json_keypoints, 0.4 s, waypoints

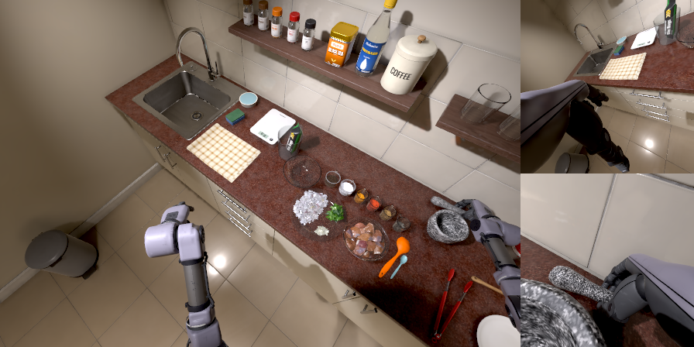R 519 -675 898, 33 10 -94, 71 -68 18, 21, tips 15 29 124, 22 65 125, 5 65 125, -11 40 59, -27 38 54. L 592 425 1128, 0 0 -100, -100 0 0, 96, tips 15 12 123, 26 -105 124, 5 -106 125, -16 -106 122, -40 -102 103. Base. Camera 277 231 1896, 52 -8 -85, -19 -98 -2
{"right": {"points": [480.1, -686.3, 1011.2, 505.0, -661.0, 894.8, 533.8, -688.6, 902.1], "thumb": [14.8, 29.2, 124.3], "index": [22.1, 64.8, 125.2], "middle": [5.0, 64.6, 125.0], "ring": [-11.5, 40.3, 59.2], "little": [-27.2, 37.7, 53.9]}, "left": {"points": [592.5, 424.8, 1247.9, 534.5, 424.8, 1127.9, 650.5, 424.8, 1127.9], "thumb": [15.0, 12.0, 123.1], "index": [25.9, -105.4, 124.4], "middle": [5.0, -106.2, 125.3], "ring": [-16.1, -106.3, 121.7], "little": [-39.7, -102.0, 103.2]}, "base": [0.0, 0.0, 0.000]}

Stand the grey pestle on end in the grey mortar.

{"right": {"points": [489.7, -678.2, 1024.2, 512.0, -666.9, 906.1, 530.7, -683.5, 910.8], "thumb": [17.3, 54.6, 115.2], "index": [21.1, 52.9, 121.3], "middle": [5.0, 52.5, 120.0], "ring": [-11.6, 42.1, 55.6], "little": [-27.3, 39.1, 51.7]}, "left": {"points": [592.5, 424.7, 1247.9, 534.5, 424.7, 1127.9, 650.5, 424.7, 1127.9]}, "base": [0.3, 0.2, 0.000]}
